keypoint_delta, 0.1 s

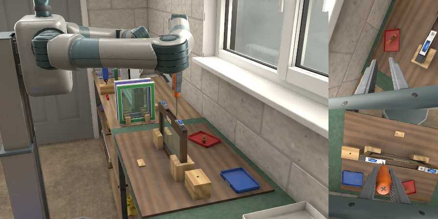R 45 391 1265, -3 100 -1, -31 0 95, 27. L 22 428 1569, 55 83 3, -57 40 -72, 30. Base. Camera 782, -1 36 93, 100 1 0

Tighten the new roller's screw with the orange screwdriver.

R501510499492500528509500477 L500500500 B500500500
